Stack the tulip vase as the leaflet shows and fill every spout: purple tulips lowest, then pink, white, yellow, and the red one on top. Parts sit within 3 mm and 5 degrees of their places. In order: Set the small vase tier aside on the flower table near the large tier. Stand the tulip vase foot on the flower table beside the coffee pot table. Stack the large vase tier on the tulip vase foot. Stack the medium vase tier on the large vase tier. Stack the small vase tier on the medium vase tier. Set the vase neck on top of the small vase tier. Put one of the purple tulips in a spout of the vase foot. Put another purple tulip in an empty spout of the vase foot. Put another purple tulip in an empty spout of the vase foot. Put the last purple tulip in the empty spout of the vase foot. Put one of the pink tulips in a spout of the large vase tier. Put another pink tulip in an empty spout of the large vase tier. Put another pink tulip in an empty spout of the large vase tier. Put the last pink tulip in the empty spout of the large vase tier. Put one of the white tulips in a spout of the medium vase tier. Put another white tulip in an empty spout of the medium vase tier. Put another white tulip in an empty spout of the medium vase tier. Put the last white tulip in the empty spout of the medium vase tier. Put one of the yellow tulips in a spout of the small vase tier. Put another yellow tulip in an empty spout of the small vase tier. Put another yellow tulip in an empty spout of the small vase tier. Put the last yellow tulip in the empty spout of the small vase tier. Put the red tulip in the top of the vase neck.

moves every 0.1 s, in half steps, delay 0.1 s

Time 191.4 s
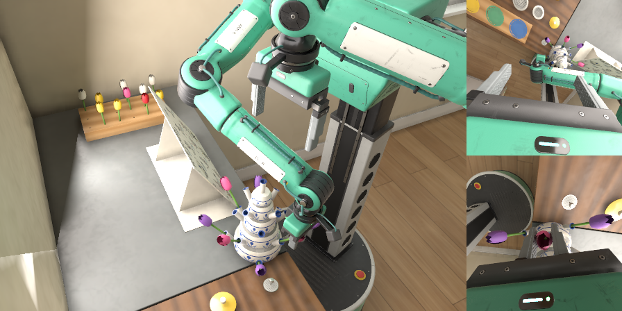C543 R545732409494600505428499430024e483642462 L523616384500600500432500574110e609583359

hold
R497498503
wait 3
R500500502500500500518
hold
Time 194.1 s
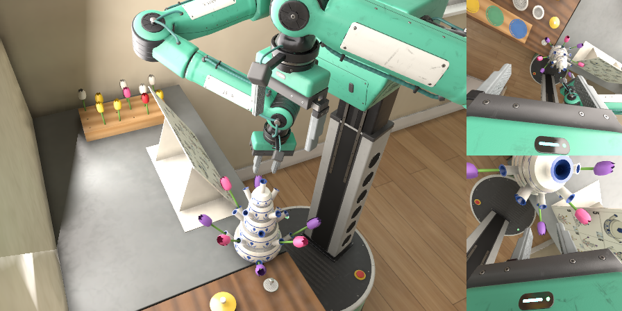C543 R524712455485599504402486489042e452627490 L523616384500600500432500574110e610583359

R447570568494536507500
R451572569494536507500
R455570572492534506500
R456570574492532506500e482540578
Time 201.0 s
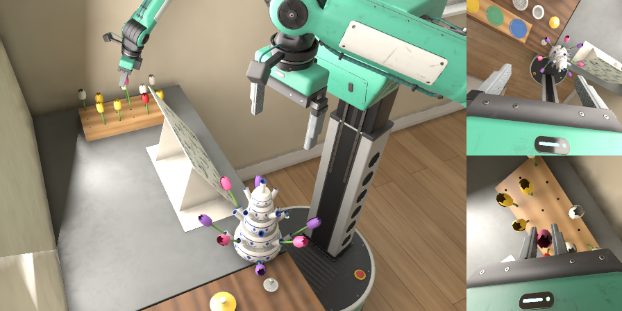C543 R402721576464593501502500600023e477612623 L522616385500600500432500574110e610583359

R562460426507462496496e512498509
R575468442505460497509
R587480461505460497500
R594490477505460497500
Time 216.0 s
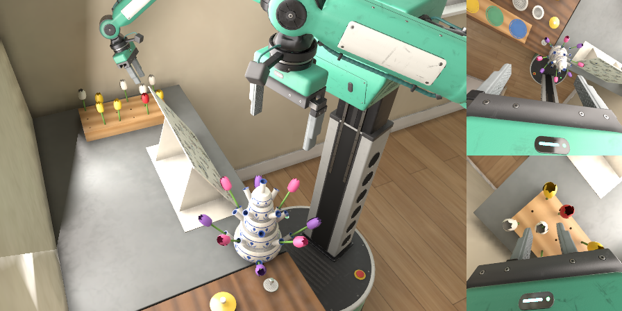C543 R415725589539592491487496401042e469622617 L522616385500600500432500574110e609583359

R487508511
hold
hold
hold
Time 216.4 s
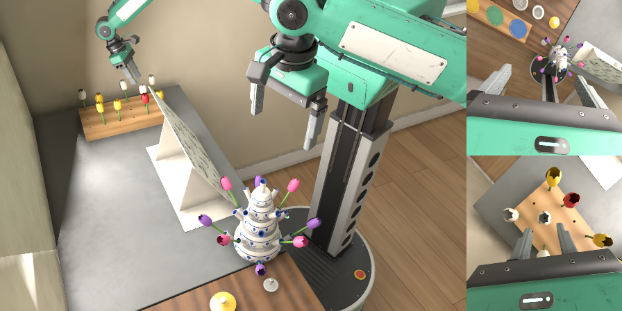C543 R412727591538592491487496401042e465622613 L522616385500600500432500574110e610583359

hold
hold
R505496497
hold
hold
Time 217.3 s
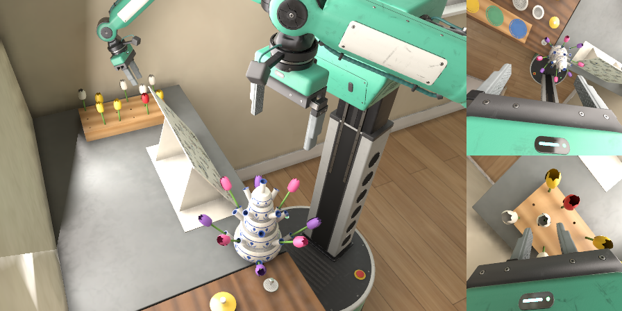C543 R413729590538592492488497401042e465622614 L522616385500600500432500574110e610583359

R524540495501500502496
R519538496
R517532496500500500497
R515526497e491510488
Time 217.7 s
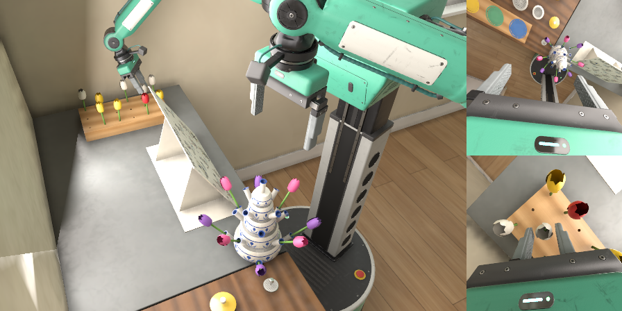C543 R417738589537593493488498401034e463623612 L522616385500600500432500574110e610583359

R513522499500500500497e494510490
R509510498
R505500497500500502497
hold
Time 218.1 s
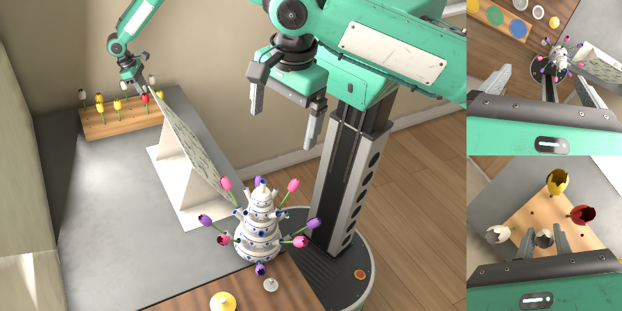C543 R419742589538592493488498401028e462624610 L522616385500600500432500574110e610583359

R502498500500500500497
hold
hold
hold
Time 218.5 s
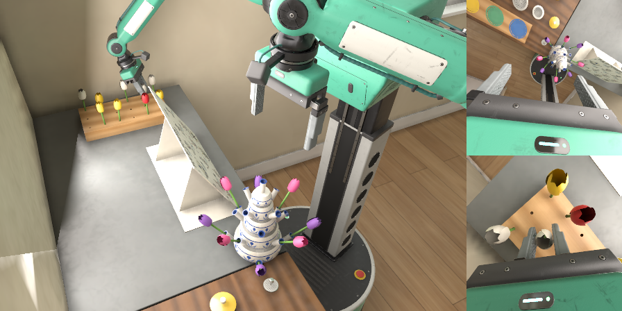C543 R419742589538592493488498401026e462624610 L522616385500600500432500574110e610583359

R502494500
R504480501
R504460499500500500497
R506442499500500500496
R508428500500500500509e531484534
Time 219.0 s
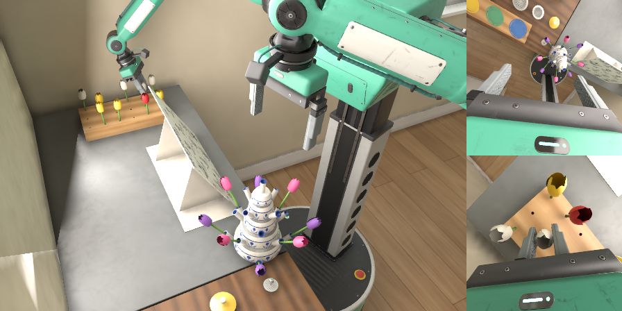C543 R419738588538592493488498401026e464623613 L522616385500600500432500574110e609583359

R517418496500500502497e542482541
R528412486500500502496e551480545
R542410477500500502509e557484544 Le496500501
R551406467499500504497
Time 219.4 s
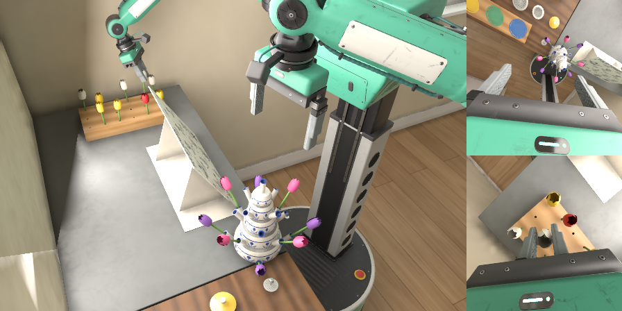C543 R422722587536593493488498401024e475619622 L522616385500600500432500574110e610583359

R555408459501498504496
R555412451501498504509
R552418442499500504500
R548422433499500504497
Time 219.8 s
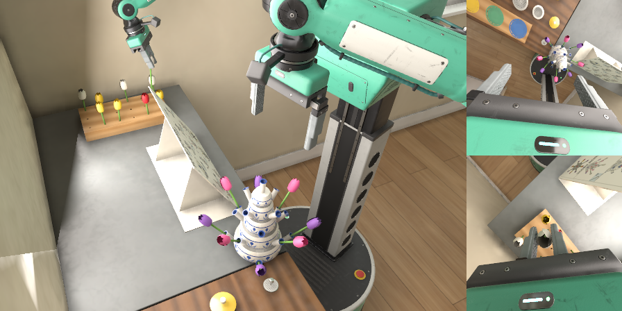C543 R433703579533594494489498401023e487617631 L523616385500600500432500574110e610583359

R544428426501498504509e505508503
R541434419501498504500
R536438414499500506500
R533444409499500506500
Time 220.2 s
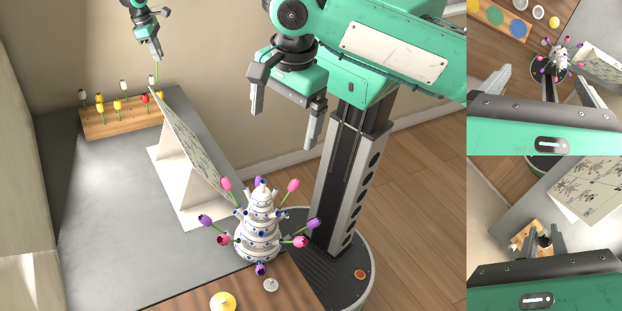C543 R441687564529596495489498401023e490617632 L522616385500600500432500574110e609583359

R530450404501498506500
R529454402501498506500
R527460400501498506500
R526464397499500506500
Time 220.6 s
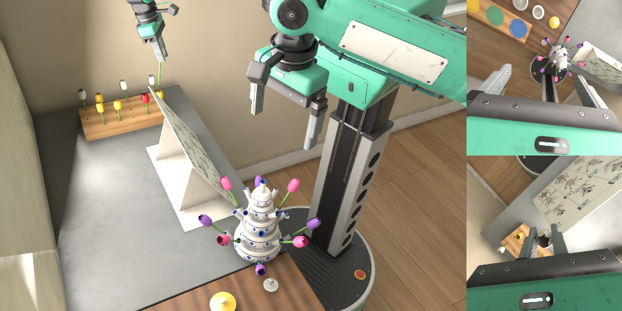C543 R448677544524597495490498401024e481618627 L522616385500600500432500574110e609583359

R526468395501500506500
R526472397501498506500
R528476396501498506500
R530480396500500508500
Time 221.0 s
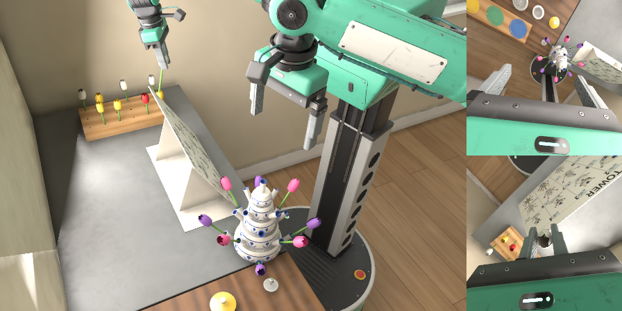C543 R453670522519598496491498400024e466618614 L522616385500600500432500574110e609583359

R533484395500500508500e426494405 Le498502500
R537488396500498508500e431486400
R540494398500498508500e437490393
R546500400500498508500
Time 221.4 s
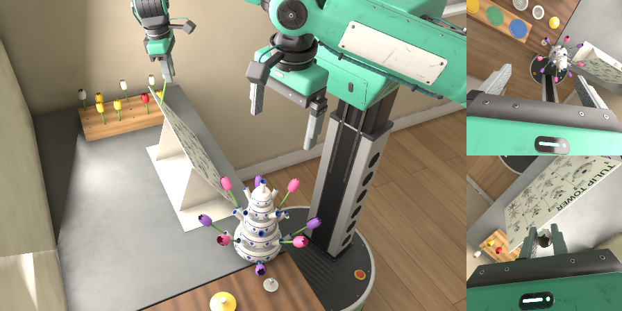C543 R459667499513599497492498400024e450617594 L522616385500600500432500574110e610583359

R551504403500498510500
R558508409500498510500
R565516415500500508500
R570520420500500508500e476502373
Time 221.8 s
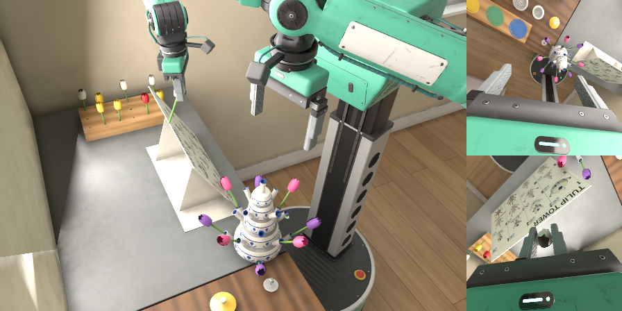C543 R469668478506600497493498400024e440617569 L522616385500600500432500574110e610583359

R574524427500498508500e486502376
R581528433500498508500e495506372
R585534442500498508500e502512375
R587536451500498508500e510512377
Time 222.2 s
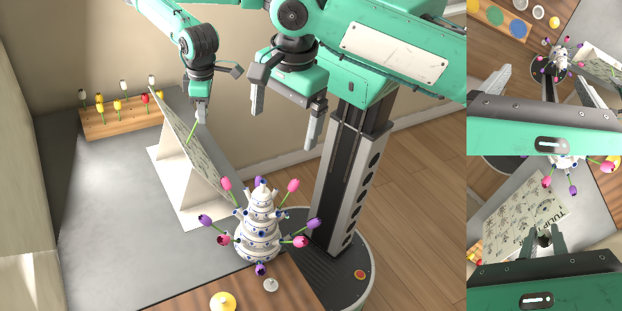C543 R485674462500600498494498400024e436618542 L523616385500600500432500574110e610583359

R591542462500498508500
R593546470502500509500
R594548483502500509500
R594552493500498508500
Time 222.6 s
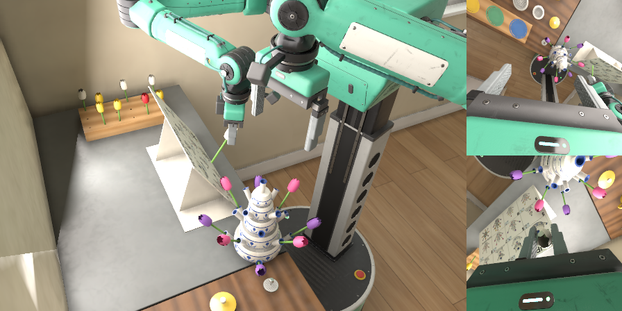C543 R504683452493600499495499400024e440621516 L523616385500600500432500574110e610583359

R594554501500498508500
R593554505500498508500
R595554508500498508500
R593554505502498509500
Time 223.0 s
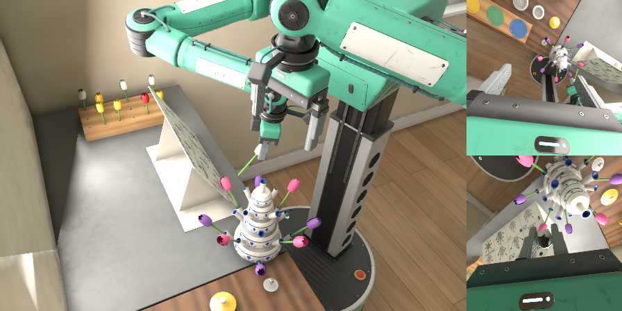C543 R525695451487599499496499400024e450630494 L523616385500600500432500574110e610583359

R594552495502500509500
R590548482502500509500
R585538460500498508500
R578526440500498508500
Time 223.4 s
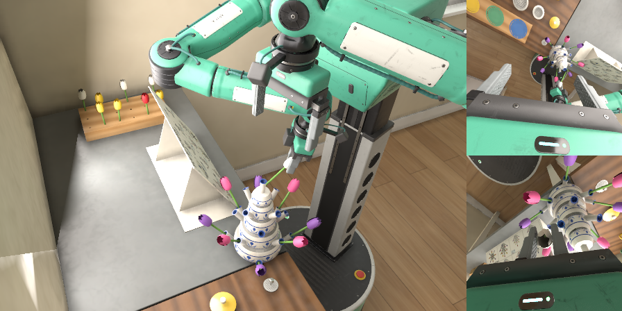C543 R544706450480598501497500400024e467640474 L523616384500600500432500574110e610583359

R563508431
R546496433500500502500
R529490447
R516490465
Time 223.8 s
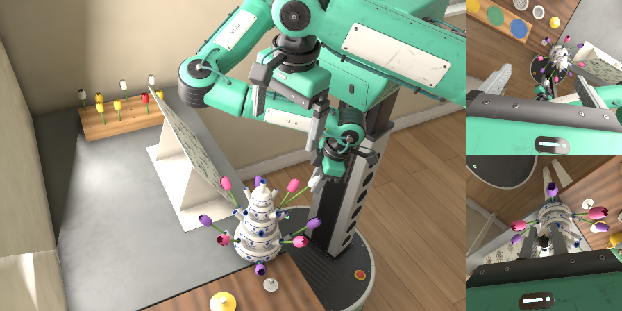C543 R559709436476597501498501400024e484642462 L523616384500600500432500574110e609583359

R506494483
R501496496
hold
hold
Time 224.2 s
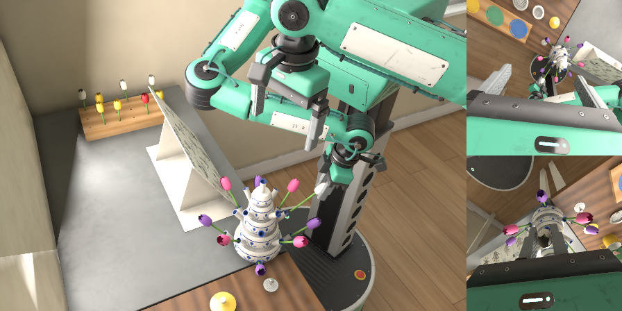C543 R561708431476597501498500400024e487642460 L523616384500600500432500574110e609583359

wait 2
R499500504
R498500508
hold
R499498504
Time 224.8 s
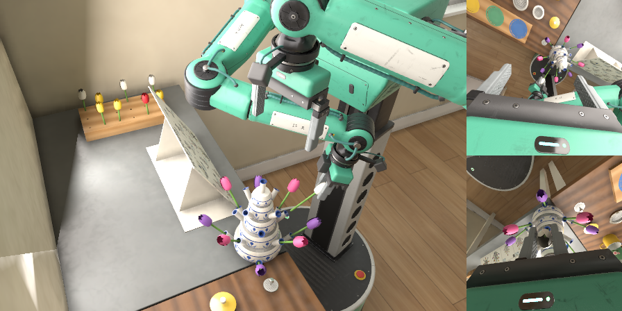C543 R561708431476597501498500400024e487642460 L523616384500600500432500574110e609583359

hold
hold
R495508503500500502500
R491518504501500502500
R486522505
